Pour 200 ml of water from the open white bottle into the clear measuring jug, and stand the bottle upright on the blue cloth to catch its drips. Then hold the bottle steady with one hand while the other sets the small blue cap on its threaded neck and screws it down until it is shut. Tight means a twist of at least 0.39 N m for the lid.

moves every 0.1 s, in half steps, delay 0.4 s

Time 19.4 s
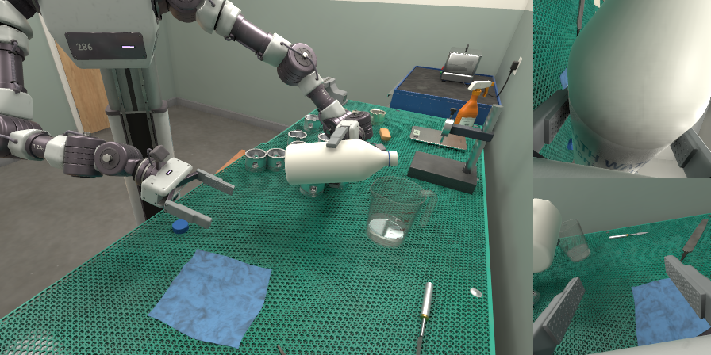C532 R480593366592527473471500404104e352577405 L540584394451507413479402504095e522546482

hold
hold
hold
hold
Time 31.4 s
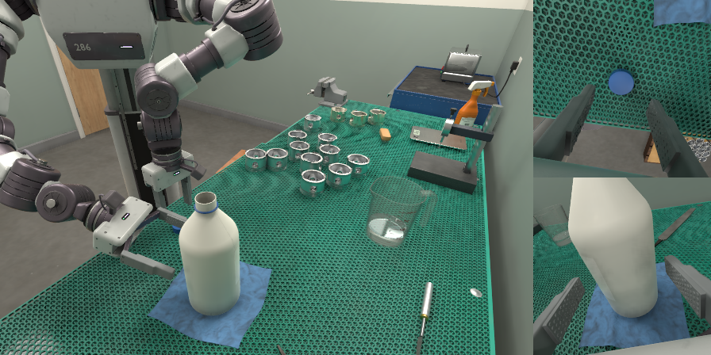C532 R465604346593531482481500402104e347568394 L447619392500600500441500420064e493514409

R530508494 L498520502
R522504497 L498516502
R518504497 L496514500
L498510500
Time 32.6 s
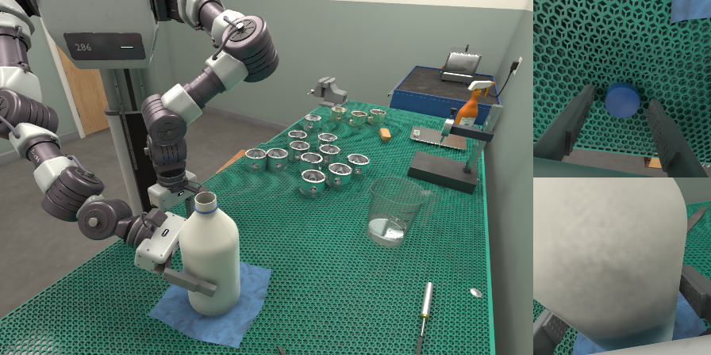C532 R483611342593531481481500402104e373560394 L447634392500600500441500419064e491525410

L498498502500500500460
R496498502 L498498502500500500460
hold
hold
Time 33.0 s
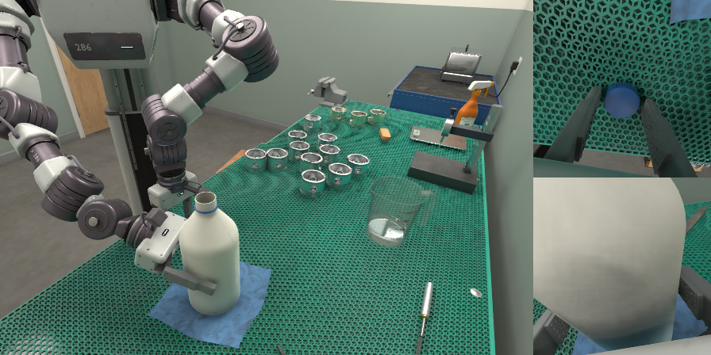C532 R483610342593531482481500402099e372560394 L447634392500600500441500419045e491525410

hold
R496498502500500500493
hold
hold
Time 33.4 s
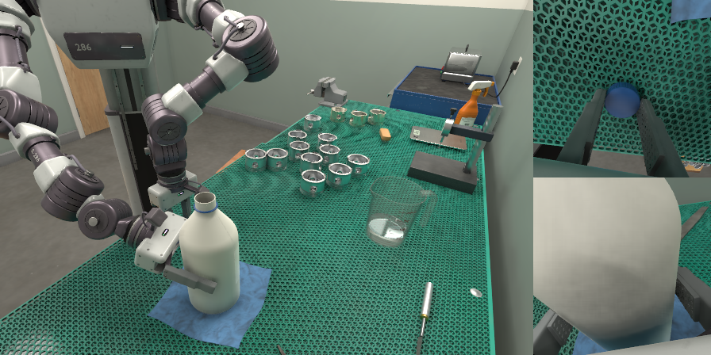C532 R483610342593531482481500402094e373560394 L447634392500600500441500419038e492525410

hold
L498498500
hold
hold
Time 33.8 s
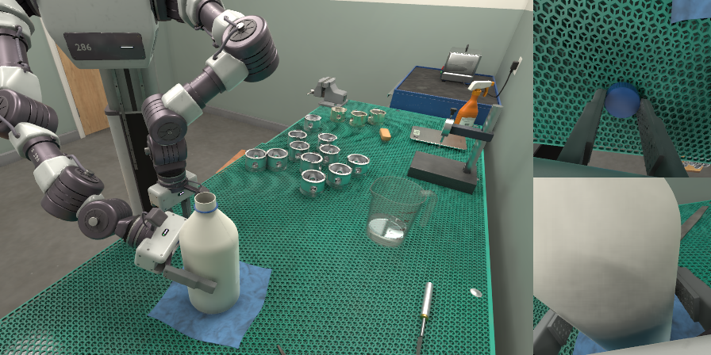C532 R483610342593531482481500402094e373560394 L447634392500600500441500419038e492525410

hold
L498482502500488498500
L498462502500472498500
L498438500500454500500e512462499
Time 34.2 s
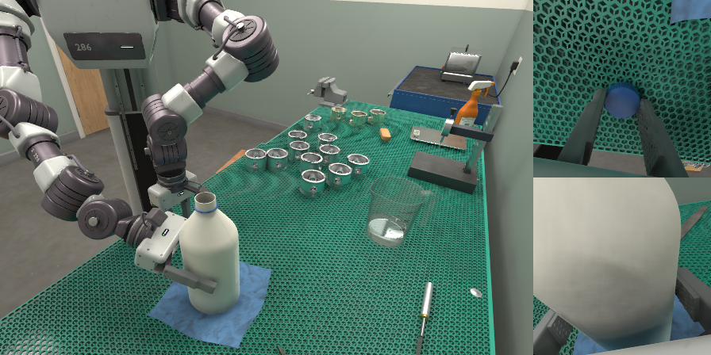C532 R483610342593531482481500402094e373560394 L447634392500600500441500419038e492525410

L500422498500442500500e512454499
L503408490500432500500e516442501
L509402483500428500500
L513396477500426500500
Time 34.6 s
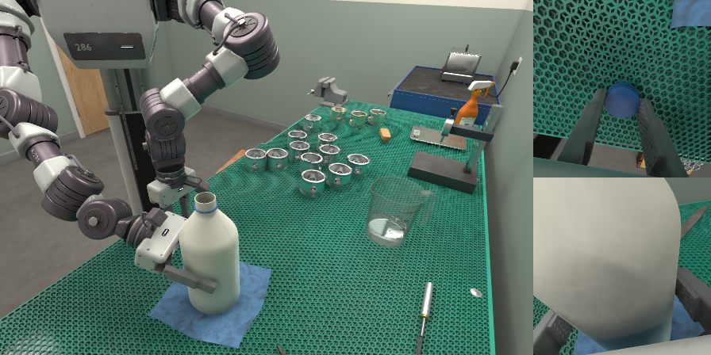C532 R483610342593531482481500402094e373560394 L447629392500600500450500414038e492523410

Re508496500 L513394475500426500500e510422503
L513394475500428500500e502414504
L513394475500426500500e498402506
L515396475502426500500e499410510
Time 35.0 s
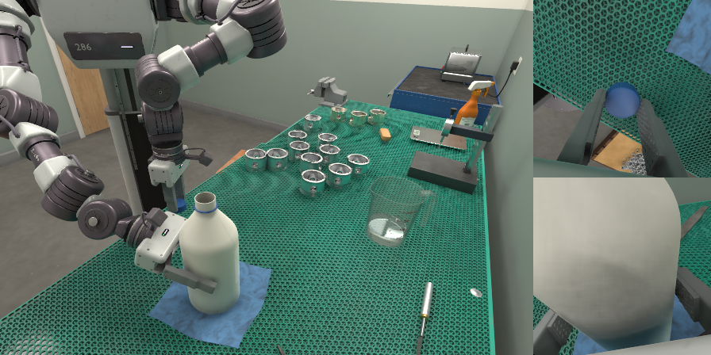C532 R483610342593531482481500402094e373560394 L448613390500600499491499400038e495513410

L515396475502426500500e493406512
L515396475500428500500e491412517
L515398473500428500500e491420519
L516408469500428500500e487430517
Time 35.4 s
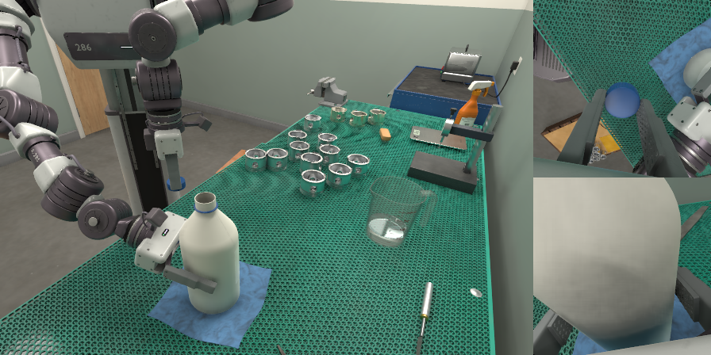C532 R483610342593531482481500402094e373560394 L451593385500600499537499407038e497498412

L522422461500426500500e485446511
L527444452500428498500e480464501
L535462442500426500500e476474493
L540482432500428500500e471490484
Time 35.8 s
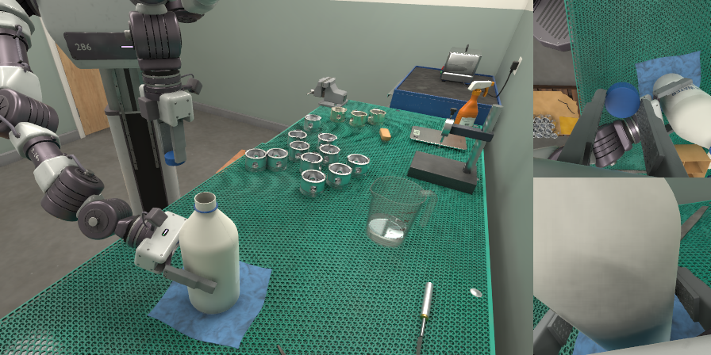C532 R483610342593531482481500402094e373560394 L455574380500600500575500434038e497481415

L544494423500428500500
L546502421500428498500
L548504421498428498500
L548506423498428498500
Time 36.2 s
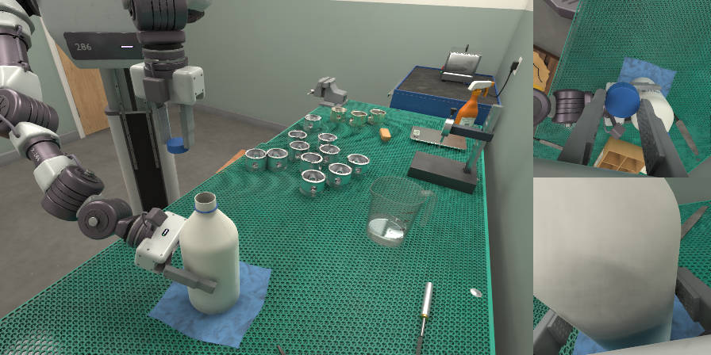C532 R483610342593531482481500402094e373560394 L461564370500600500597500476038e494472417

L546506427498432498500
L538504436498440498500
L529504448500452498500
L514502471500472500500
